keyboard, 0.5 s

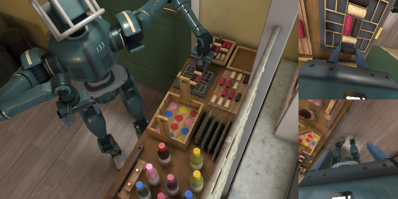R -376 869 526, 0 100 0, -91 0 -42, 110. L 128 1164 980, -8 99 7, -87 -10 49, 44. Base. Camera 1221, -11 82 55, 99 13 0

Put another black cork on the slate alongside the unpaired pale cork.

L> d1 f17 s1 x6
